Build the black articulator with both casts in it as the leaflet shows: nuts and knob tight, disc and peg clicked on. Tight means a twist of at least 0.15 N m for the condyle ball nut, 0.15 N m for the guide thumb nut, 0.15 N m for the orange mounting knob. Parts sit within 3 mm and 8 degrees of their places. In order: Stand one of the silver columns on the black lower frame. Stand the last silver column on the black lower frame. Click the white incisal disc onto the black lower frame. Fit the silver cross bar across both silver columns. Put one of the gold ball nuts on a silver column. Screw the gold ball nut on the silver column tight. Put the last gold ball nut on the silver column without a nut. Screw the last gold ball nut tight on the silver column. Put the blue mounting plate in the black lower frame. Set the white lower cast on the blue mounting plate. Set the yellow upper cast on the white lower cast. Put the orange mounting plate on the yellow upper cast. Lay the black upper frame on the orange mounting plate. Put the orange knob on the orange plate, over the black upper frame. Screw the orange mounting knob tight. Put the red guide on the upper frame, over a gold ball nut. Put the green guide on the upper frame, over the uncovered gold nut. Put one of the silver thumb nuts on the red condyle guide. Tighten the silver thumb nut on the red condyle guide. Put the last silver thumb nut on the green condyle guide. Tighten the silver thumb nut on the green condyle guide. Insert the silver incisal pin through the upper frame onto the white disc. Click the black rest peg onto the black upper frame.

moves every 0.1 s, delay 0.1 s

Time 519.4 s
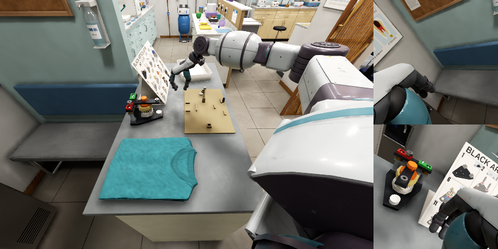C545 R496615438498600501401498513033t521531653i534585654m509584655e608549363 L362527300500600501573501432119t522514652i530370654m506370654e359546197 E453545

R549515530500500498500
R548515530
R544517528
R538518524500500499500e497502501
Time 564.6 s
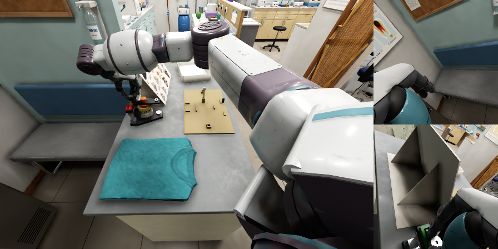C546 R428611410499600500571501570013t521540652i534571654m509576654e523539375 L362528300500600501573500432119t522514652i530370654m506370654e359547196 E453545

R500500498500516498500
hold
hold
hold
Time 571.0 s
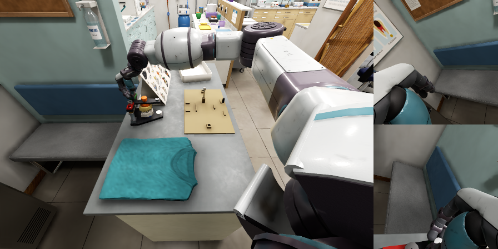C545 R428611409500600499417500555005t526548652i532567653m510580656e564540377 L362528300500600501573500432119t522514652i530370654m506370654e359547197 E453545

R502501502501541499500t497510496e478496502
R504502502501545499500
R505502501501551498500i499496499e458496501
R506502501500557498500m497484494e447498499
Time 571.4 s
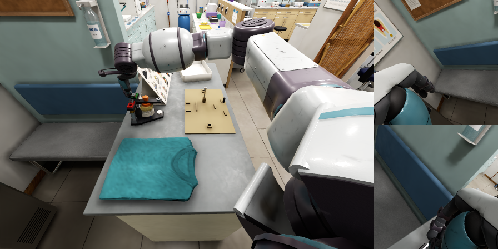C545 R427610409498600500460500591000t523554649i533568653m512579656e557538378 L362528300500600501573500432119t522514652i530370654m506370654e360546197 E453545

R505501500500546498500e454499498
R504503499500523497500t500506498i499495498
Rm498491496
Ri499494498
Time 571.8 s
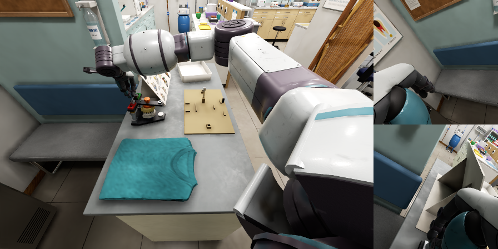C546 R427611410499600500508500600000t523555649i533568653m510572654e542538377 L362529300500600501573500432119t522514652i530370654m506370654e360547196 E453545

R504501497500501498500t500501500i500497500m499494498
Rt499494502i500500501m499497499
Rt499492503i500501501m499498500
Rt499495502m499497499
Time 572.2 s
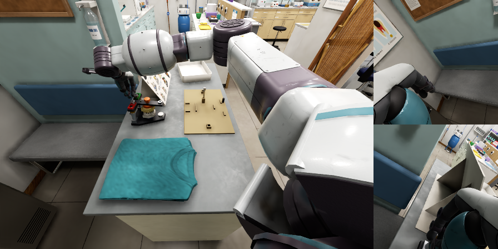C546 R427611410500600501508499600000t522551651i533568654m510573655e540538377 L362529300500600501573500432119t522514652i530370654m506370654e359547196 E453545

R501499500500500500500
hold
Rm499496499
Ri500499500
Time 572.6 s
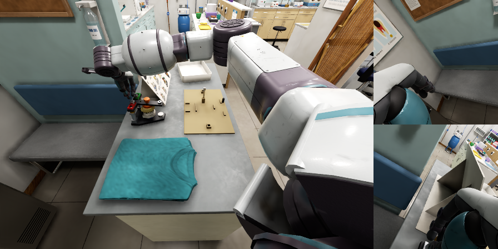C546 R426610410499600501508499600002t521548652i533568654m509573655e540538377 L362529300500600501573500432119t522514652i530370654m506370654e359547196 E453545

R502501499m500496499
R502501499t501507498i500496499m500493497
R500500500t502514495i499493497m499490495
R499497500t502515495i499493497m498489495
R499492499t501509497i499495498m499492497
R502488499t501505498i499497499m500497499
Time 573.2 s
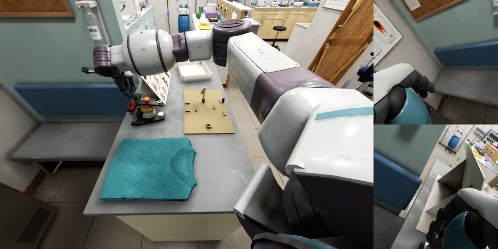C546 R426610410499600501508499600000t522554650i533565653m509567653e539538377 L362529300500600501573500432119t522514652i530370654m506370654e359547196 E453545

R507487499t500495500i500505500m500506500
R515489500t499482502i501510501m500515501
R521492500499500499500t499478502i501514501m500516501
R521496500499496499500t500483502i500515501m500513501
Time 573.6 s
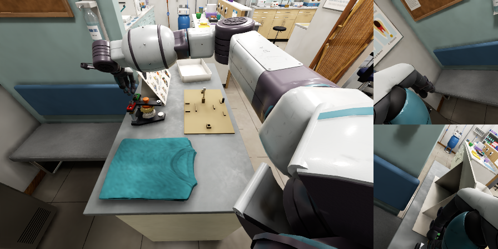C545 R428606410500600501508499600003t521548651i534570654m509572653e542537378 L362529300500600501573501432119t522514652i530370654m506370654e359547197 E453545

R513499500499486499500m500506501e524495500
R504500500499474499500
R500499500499462500500i500501500
R501502500499455500500
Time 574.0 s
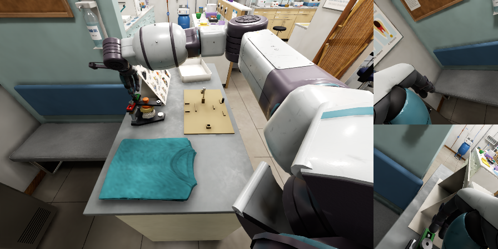C546 R434605410501600500490500599033t521532653i534585655m509585654e552536378 L362529301500600501573501432119t522514652i530370654m506370654e359547196 E453545

R502501501499452501500e540503497
R502500501499453501500e533495496
R501500501499458501500
R500499501499462501500
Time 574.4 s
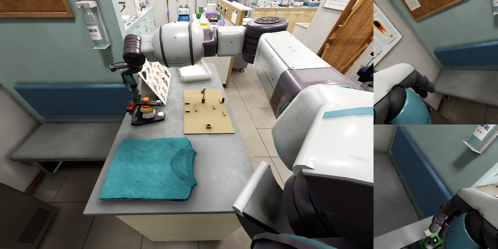C546 R434605410502600500433502574033t521531653i534585655m509585655e566536377 L362529300500600501573500432119t522514652i530370654m506370654e359547196 E453545

R500501501499464501500
R500500502499465502500
R500500502499466501500e497507501
R500501502498465501500e490515502
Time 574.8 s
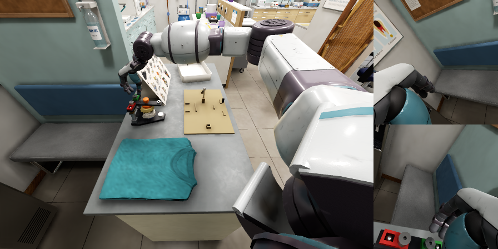C545 R434605410501600501405501531033t521531653i534585655m509585655e569538376 L362529300500600501573501432119t522514652i530370654m506370654e359547196 E453545

R499500501498463500500e484528502
R499500501499463500500e477535502
R499502500499467500500
R500501501499473500500
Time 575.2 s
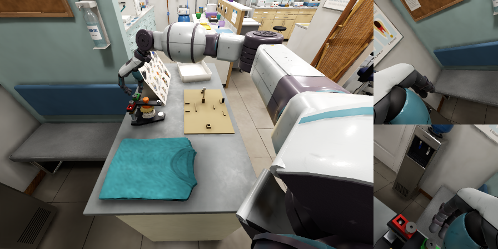C545 R434604411501600501402501482033t521531653i534585655m509585655e564547377 L362528300500600501573501432119t522514652i530370654m506370654e359547196 E453545

R500500500499484500500
R499500499499493499500
hold
R500500500
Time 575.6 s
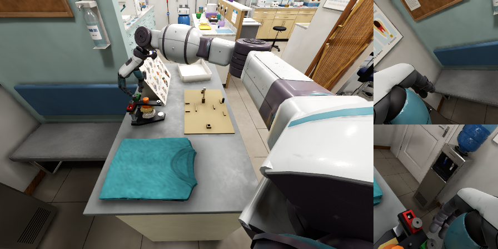C545 R434604411500600500410500457033t521531653i534585655m509585655e558551377 L362529300500600501573501432119t522514652i530370654m506370654e359547196 E453545

hold
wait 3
R501500500
hold
hold
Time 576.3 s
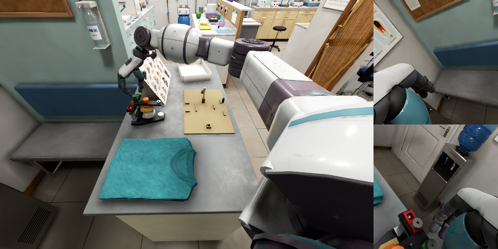C545 R435604411501600500410500457033t521531653i534585655m509585655e557551377 L362529300500600501573501432119t522514652i530370654m506370654e359547196 E453545

hold
R496508501500500501500
R494515501500500502500
R495518500500500502500
R498513501500500502500
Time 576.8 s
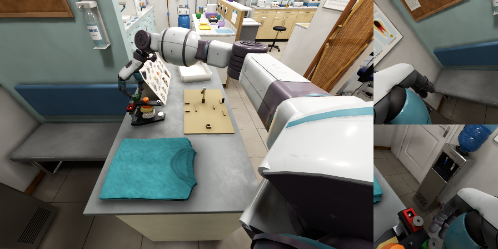C545 R433608411499600499410499457033t521531653i534585655m509585655e556552377 L362529300500600501573501432119t522514652i530370654m506370654e359547197 E453545

R500508500
hold
hold
Rt500501500i500498500m500498500
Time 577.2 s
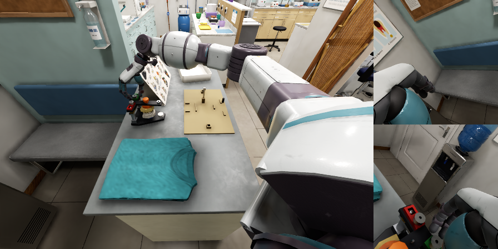C545 R433611411498600499410498457033t521531653i534585655m509585655e556555377 L362528300500600501573501432119t522514652i530370654m506370654e359547196 E453545

Rt500505500i500495500m500495500
Rt500508500i500492500m500491500
Rt500510500i500490500m500490500
Rt500509500i500495500m500495500
Rt500498500i500495500m500500499
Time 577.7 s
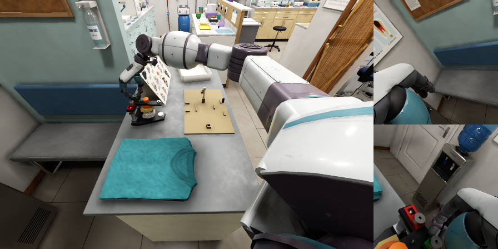C545 R433611411498600499410498457018t521538653i534577655m509577655e557554377 L362529300500600501573501432119t522514652i530370654m506370654e359547196 E453545

Rt501508497i499496498m500494497
Rt502519493i498491496m499488495
R500500500500501500500t502521493
R500499500500507500500t502518494m499490496
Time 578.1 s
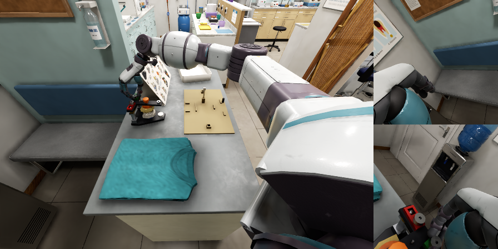C545 R433611411498600499410498457014t522540653i534574654m509575654e557554377 L362529300500600501573500432119t522514652i530370654m506370654e359547196 E453545

R500499500500514500500t502518494
R500499499500521501500e520493499
R500499499500525501500t501518494
R500499499500528501500t501519494i499491498m500490496
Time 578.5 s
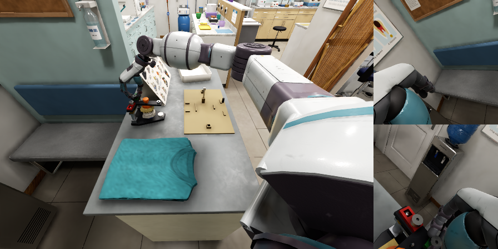C545 R433611411498600500404498473013t522541652i534574654m508575654e561553377 L362529300500600501573500432119t522514652i530370654m506370654e359547196 E453545

R500500499500529501500t501522492i498490497m500489495
R500499499500529501500t502525491i498489496m500487494e516488499
R500499499501528500500t502526490i498488495
R500499499501528500500i498489496
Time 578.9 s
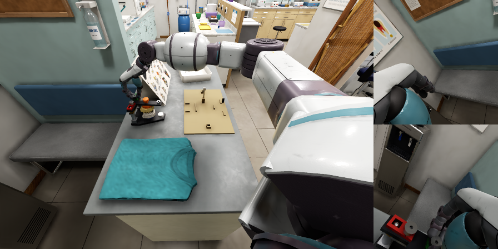C545 R433611411497600500401497513013t522541652i534573654m509575654e569549376 L362529300500600501573500432119t522514652i530370654m506370654e359547196 E453545

R500499499500529500500
R500500500500529500500
R499499500500528500500e494496501
R499499500501523500500
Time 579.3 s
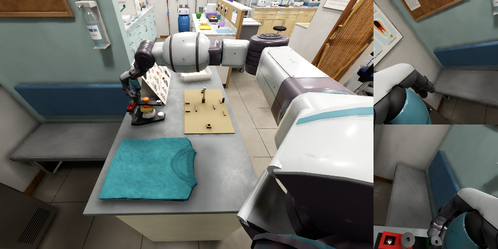C545 R433611410498600501413498550012t521541652i534573654m509575654e570547376 L362528300500600501573501432119t522514652i530370654m506370654e359547196 E453545

R500499500501517500500
R500499500501510500500
hold
Rt506526491m499485494
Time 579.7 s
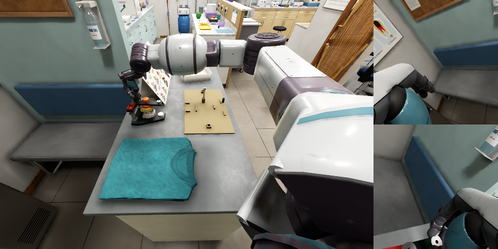C545 R433611410498600502428497570013t519541652i534572654m509576654e568547376 L362528300500600501573500432119t522514652i530370654m506370654e359547196 E453545

hold
hold
R500499501500504500500
R500499501500508500500
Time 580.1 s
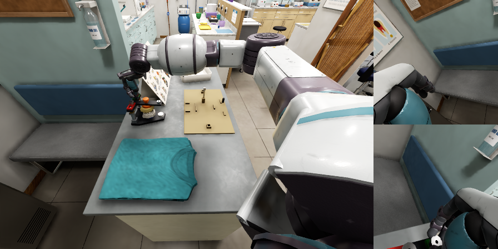C545 R433611410498600503429497570013t520541652i534572654m509576655e568547376 L362528300500600501573501432119t522514652i530370654m506370654e359547196 E453545

R500499500500510500500
R501499500500511500500
R501499501500511500500
R501499501500510500500
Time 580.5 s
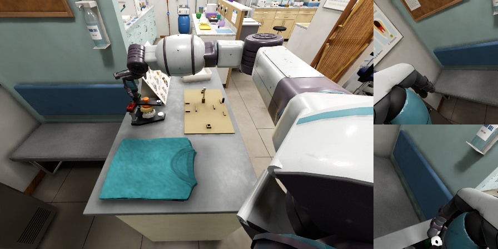C545 R433611410498600503438497578013t520541652i534572654m509576655e566547377 L362528300500600501573501432119t522514652i530370654m506370654e359547196 E453545

hold
R501500500500503499500
Rt507526490m499484493
hold
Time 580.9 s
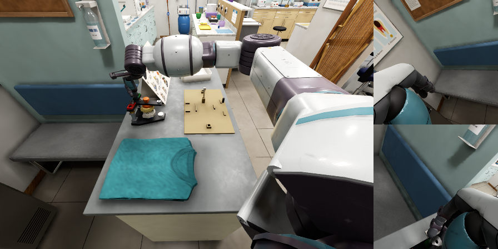C545 R433611411498600503445497583013t519541652i534572654m509576655e565547377 L362528300500600501573501432119t522514652i530370654m506370654e359547197 E453545

hold
Rt504513496i499495498m499492497
Rt499500500i500499500m499500500
Rt500499500i500501500m500501500
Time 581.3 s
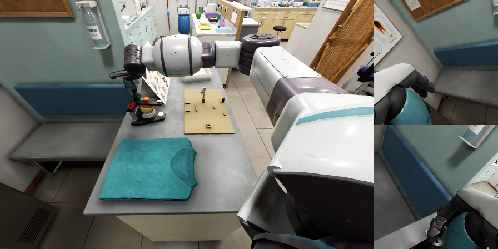C545 R433611411499600503445497583013t520541652i534573654m509576655e564547377 L362528300500600501573501432119t522514652i530370654m506370654e359547196 E453545

hold
Rt501500500i500501500m500501500
Rt500499500i500501500m500501500
Rt500496500i499506500m500505500
Rt501492500i500510500m500508499
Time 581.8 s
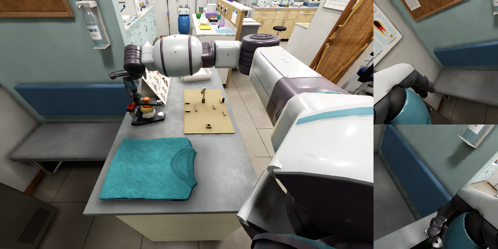C545 R433611411499600503445497584018t519538653i535575654m509579655e564547377 L362528300500600501573501432119t522514652i530370654m506370654e359547196 E453545

Rt502494500i499511500
Ri499506500m500502499
Ri500501500m500499500
Ri500498500
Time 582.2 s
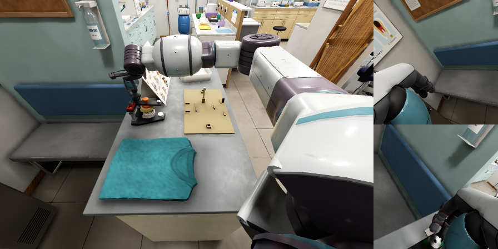C545 R433611411499600503445497584033t521532653i533586654m509585654e564547377 L362528300500600501573501432119t522514652i530370654m506370654e359547196 E453545

hold
R500499500
hold
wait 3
R501492500t501502500i500498500m500497500e502493500
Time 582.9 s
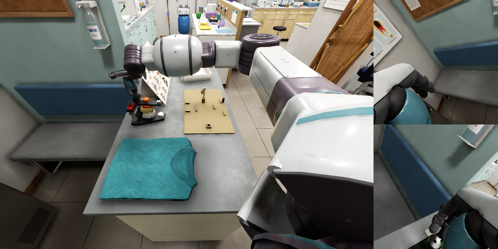C545 R433611411499600503445497584032t521532653i534584654m509584654e564547377 L362528300500600501573501432119t522514652i530370654m506370654e359547196 E453545

R503478500t501503500i500496500m500496500e503488500
R515469499500499500500
R533472498500497500500t500499500i500501500m500501500
R550482497500496501500t500504499i500499499m500497499
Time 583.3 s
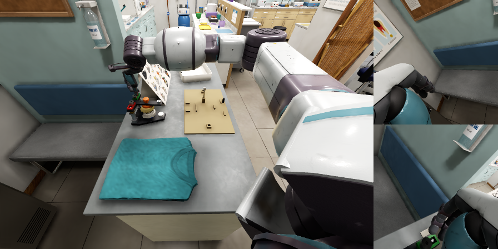C545 R437602410499600503445497583026t522534653i534581654m509581654e567544377 L362528300500600501573500432119t522514652i530370654m506370654e359547196 E453545

R557492497500495501500t500499500i500500501m500499500
R559500497500494500500t500499501i500502501m500501501
R559505498500494500500t500507499i499497499m500497499e558498479
R558506501499495500500t500499501i500499500m500501500
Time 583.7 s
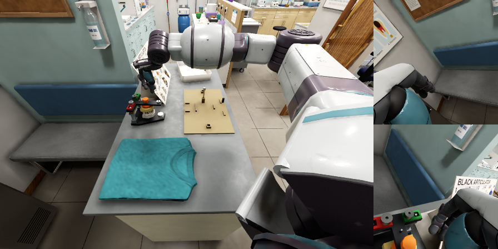C545 R459599409498600504438496579027t521534653i534582655m509581654e589543371 L362528300500600501573501432119t522514652i530370654m506370654e359547196 E453545

R558506504499495500500t500499500m500499500
R558507508500494500500t500505499i500497500m500497500
R557508513500494500500t500500501i500499500m500501500
R556507518500495501500t500499501
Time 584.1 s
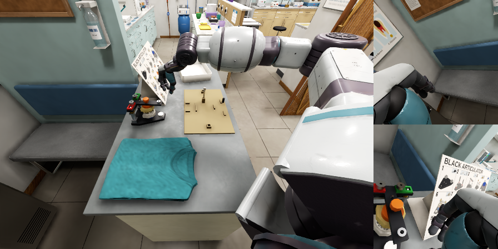C545 R482602411497600504433495574020t522538652i533579654m509578654e612543361 L362528300500600501573501432119t522514652i530370654m506370654e359547196 E453545

R554507522499495501500i500502500
R553507524499495500500t500499500
R551506527500495500500
R549507529500495500500
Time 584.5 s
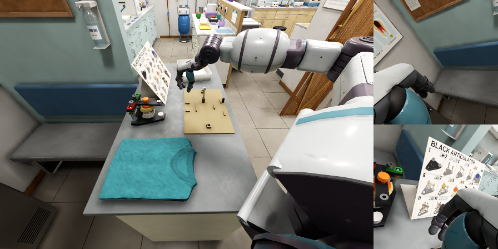C545 R504605420496600504427495569024t521536653i533580654m509581654e627543350 L362528300500600501573501432119t522514652i530370654m506370654e359547196 E453545

R548507531500495500500
R544506530500495501500
R539505527500496501500
R530505520500497500500e506502495
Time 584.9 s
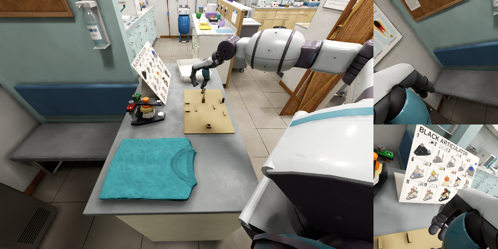C545 R523607432495600503423494563025t521536653i533580654m509581654e634542344 L362528300500600501573501432119t522514652i530370654m506370654e359547196 E453545

R521506514500498500500e504504498
R512506508501498500500
hold
R501502500500500499500
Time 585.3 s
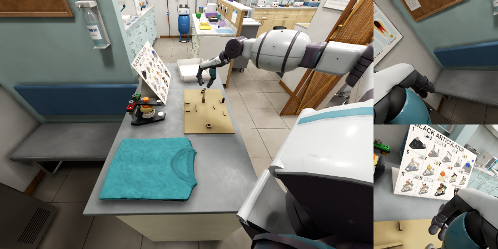C546 R530609438494600504421493561025t521536653i533580654m509581654e636543342 L362528300500600501573501432119t522514652i530370654m506370654e359547196 E453545

hold
hold
R500509501
R500517502
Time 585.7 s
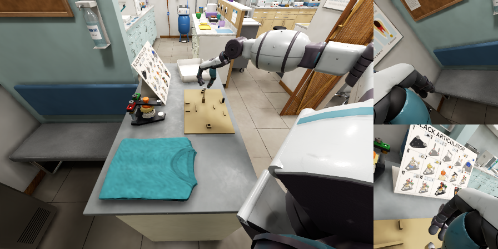C545 R530609438495600504421494561025t521536653i533580654m509581654e636543342 L362528300500600501573501432119t522514652i530370654m506370654e359547196 E453545

R501520502
R500514501
R500507500
R500502500
